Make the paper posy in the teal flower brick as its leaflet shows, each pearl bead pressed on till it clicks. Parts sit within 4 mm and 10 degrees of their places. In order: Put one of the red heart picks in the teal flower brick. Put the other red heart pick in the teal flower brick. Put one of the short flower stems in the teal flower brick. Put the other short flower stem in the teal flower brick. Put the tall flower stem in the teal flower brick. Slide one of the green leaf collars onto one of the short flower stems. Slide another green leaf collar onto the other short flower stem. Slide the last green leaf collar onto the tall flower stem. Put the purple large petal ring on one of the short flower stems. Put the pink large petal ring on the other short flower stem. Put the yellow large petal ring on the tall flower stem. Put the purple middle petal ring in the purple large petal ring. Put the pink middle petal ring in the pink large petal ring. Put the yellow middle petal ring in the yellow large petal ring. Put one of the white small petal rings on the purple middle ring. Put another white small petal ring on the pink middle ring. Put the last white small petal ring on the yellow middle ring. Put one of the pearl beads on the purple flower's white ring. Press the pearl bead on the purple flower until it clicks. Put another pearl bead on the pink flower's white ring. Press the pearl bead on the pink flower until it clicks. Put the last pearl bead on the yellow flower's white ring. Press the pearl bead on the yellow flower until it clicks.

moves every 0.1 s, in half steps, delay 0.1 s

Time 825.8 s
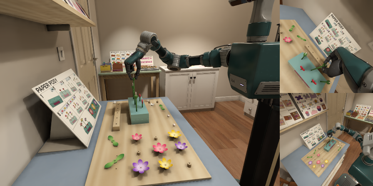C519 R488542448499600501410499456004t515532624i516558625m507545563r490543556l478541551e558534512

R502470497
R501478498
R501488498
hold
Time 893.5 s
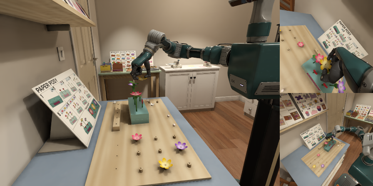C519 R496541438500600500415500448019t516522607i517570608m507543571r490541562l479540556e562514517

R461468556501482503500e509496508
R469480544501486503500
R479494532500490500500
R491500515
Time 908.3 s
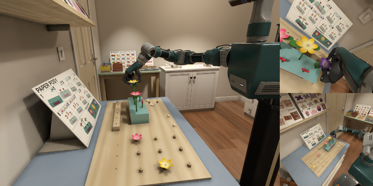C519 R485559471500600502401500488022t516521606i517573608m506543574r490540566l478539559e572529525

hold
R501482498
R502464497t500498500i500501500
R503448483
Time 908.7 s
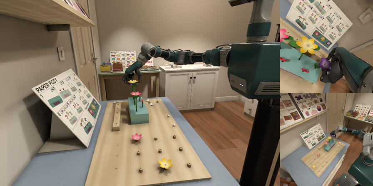C519 R485557471500600502401500488022t517521606i517573608m506543574r490540566l478539560e572528525

R503440467e478470487
R505444438503500499500
R508454414504502500500
R510474394504502500500
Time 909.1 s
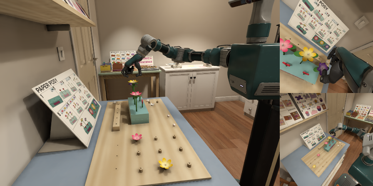C519 R486546462500600503401500489024t517519606i517574608m506543574r490540566l478539560e564522519

R511490390504500500500
R511506390
R511514390503500499500
R511524392504500500500
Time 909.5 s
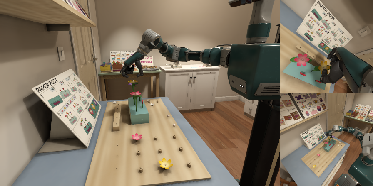C519 R488545439500600505401500489024t517519606i517574608m506543574r490540566l478539560e552521506

R510530394e453500430
R509540396503500502500
R510544398
R510552401503500499500
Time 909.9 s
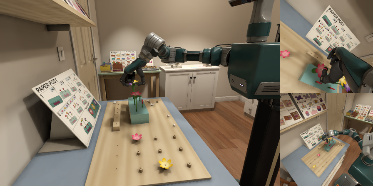C519 R490552417499600508401500489024t517519606i517574608m506543574r490540566l478539560e543523491

R510556406504500500500
R508564409
R509570415502500501500e482526429
R508578425503502502500
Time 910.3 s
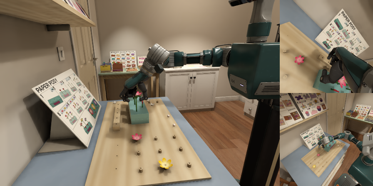C519 R491563400499599510401500489024t517519606i517574608m506543574r490540566l478539560e538527478

R508580437503502502500
R507578450503500499500
R505570465502500501500
R503556479502500501500
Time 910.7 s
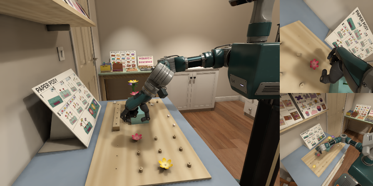C519 R492581386499599513400501490024t517519606i517574608m506543574r490540566l478539560e537536463

R504540486502500501500
R501520494
R502506497
hold
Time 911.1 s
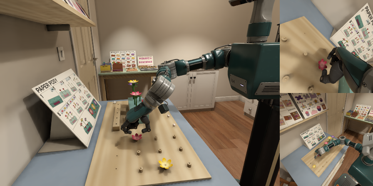C519 R492589383499599514400500490024t517519606i517574608m506543574r490540566l478539560e537539461

hold
hold
hold
R502500501
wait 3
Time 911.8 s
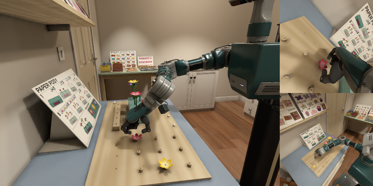C519 R492589383499599514400500490024t517519606i517574608m506543574r490540566l478539560e537539461

R503510499
R503520499
R501522498
R501518498e501502498
R501512498
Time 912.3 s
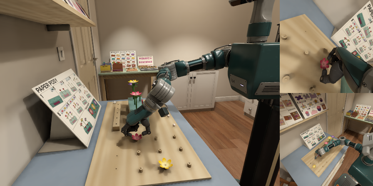C519 R492593383499599514400500490024t517519606i517574608m506543574r490540566l478539560e538541461

R501508498502498501500
hold
hold
hold
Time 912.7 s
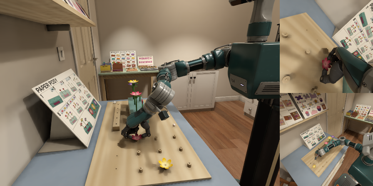C519 R492594383499599514401500489024t517519606i517574608m506543574r490540566l478539560e538541461

Rt500505500i500495500
R503500499
Ri500495500
Ri500495500
Rt500499500i500499500r500500499
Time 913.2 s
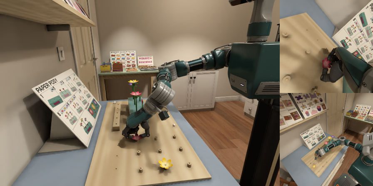C519 R492594383498599514401500489018t517523606i517569608m506543574r490540566l478539560e538541461

Ri500499499m500500498r500500498l501500499
Rm500500497r500500497l501500498
Rt500502499i500498499
Rm500500498l500500498
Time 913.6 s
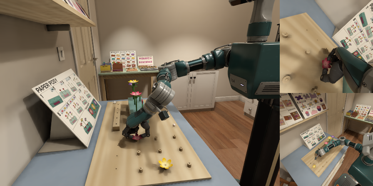C519 R492594383498599514401500489018t517523606i517568607m506543572r491540564l479539558e538541461

hold
Rr499501499
R501494498
R502484501
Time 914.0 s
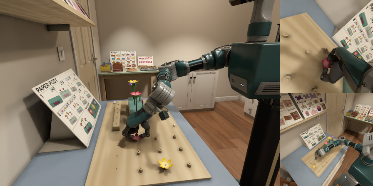C519 R492594383498599514401500489017t517524606i517568607m506543571r490541563l479540557e538541461

R502474501i500498500
R502468501
R501456505
R501442514
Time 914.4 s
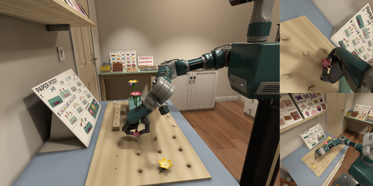C519 R492589384498599514401500489016t517524606i517568608m506543571r490541562l479540557e537539461

R500428528
R501418540500498500500e499458541
R500414554e501450552
R501416564
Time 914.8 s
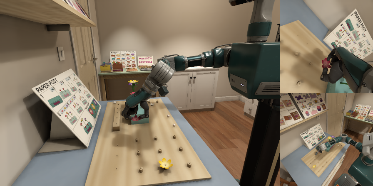C519 R492573391498599514401499489016t517524606i517568608m506543571r490541562l479540557e537532467

R500424570
R500428574500498500500
R499436579
R500442582501498498500
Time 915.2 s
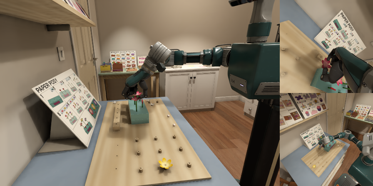C519 R492556409497599514401499488016t517524606i517568608m506543571r490541562l479540557e540522484

R500454577e527478563
R501464568e528482559
R502478555500498500500
R500494542
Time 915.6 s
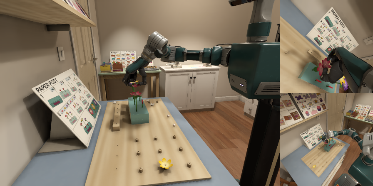C519 R492548424498599514401500487016t517524606i517568608m506543571r490541562l479540557e546519497

R501502526
hold
hold
hold
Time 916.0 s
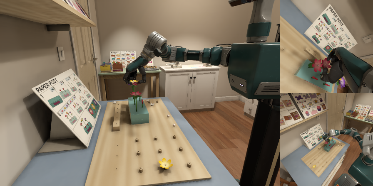C519 R491548427498599514401500486016t517524606i517568608m506543571r490541562l479540557e547520499

hold
R502514497500504504500
R504526493498506508500
R506530494
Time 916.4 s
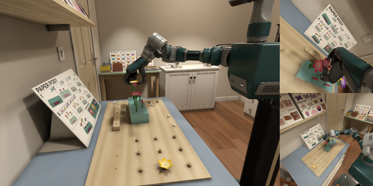C519 R491551427496599513401497489016t517524606i517568608m506543571r490541562l479540557e548522500

R504524498
R501520498
R502516497
R502512497
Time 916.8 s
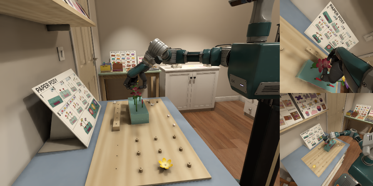C519 R491556427495599513401497489016t517524606i517568608m506543571r490541562l479540557e548524500

R501510498
R503510499
R503510499
R502510497
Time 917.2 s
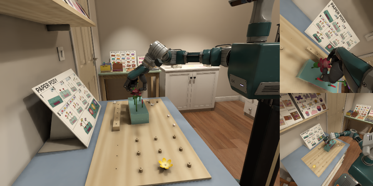C519 R492558427495599513401497489016t517524606i517568608m506543571r490541562l479540557e548525500

R502510497t500501500
Rt500500501i500500499r500500501l500500501
Rt500498500i500503500m500500502r500500502l500500502
Rt500497500i500505500m500500503r500499503
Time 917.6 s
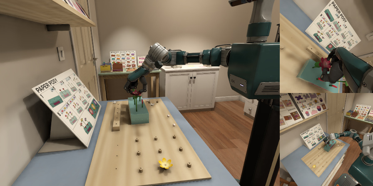C519 R492559426495599513401497489017t517524606i517568607m506543571r490541564l478540558e548526500

Rm500500503r500500502l500500502
Rr500500502
Rr500500501
hold
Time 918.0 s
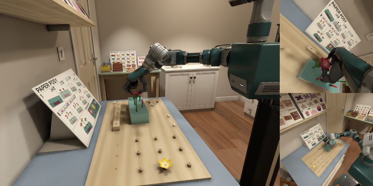C519 R492559427495599513401497489022t517521606i517573608m506543574r490540566l478540559e548526500

Ri499500500
R501500498
hold
hold
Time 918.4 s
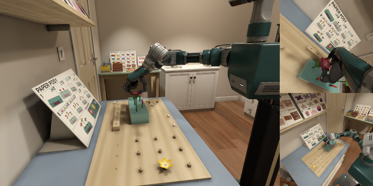C519 R491559427495599513401497489022t517521606i517573608m506543574r490540566l478540560e548526500

hold
R504482498
R503466495t500498500i500502500
R506450483499494502500
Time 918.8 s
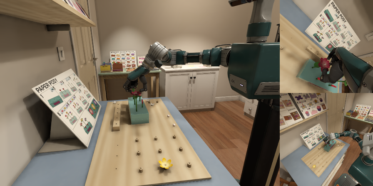C519 R492557427495599513401497489022t517521606i517573608m506543574r490540566l478540560e548526500

R512446465497488501500e489470487
R521460438498480499500t499500500e480474471
R528482412498472499500e478490459
R531508398497468498500e474506450
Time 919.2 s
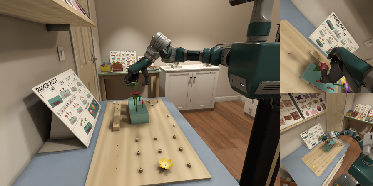C519 R495548415494599510403496475024t516519606i517575608m506543574r490540566l478540560e544520494

R531524398497468498500
R532534400495468497500
R531540402495470497500
R530546404497468498500
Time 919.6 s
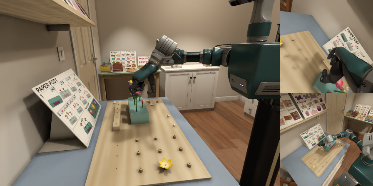C519 R502555393494600506411498454024t516520606i517575608m506543574r490540566l478540560e540525482

R529550405497468498500
R530552408498468496500e488526446
R530554408498468496500
R529556410497468498500
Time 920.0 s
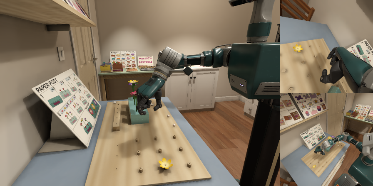C519 R507566374495600504425499434024t516520606i517575608m506543574r490540566l478540560e537530470

R528560412495470497500
R526562415496470495500
R525562419498468496500
R522556432498468496500
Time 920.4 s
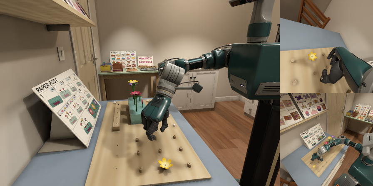C519 R513579355498600501442500419024t516520606i517575608m506543574r490540566l478540560e537539457

R517550445498470496500
R512540461498476499500e506518471
R511532474498482499500e506514483
R504518489e504510493
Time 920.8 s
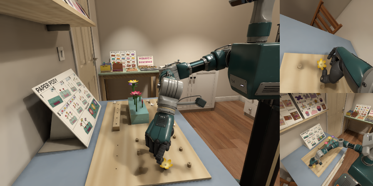C519 R516588346500600500458500409024t516520606i517575608m506543574r490540566l478540560e538543450

Re501504498
R502498501
hold
R503500499
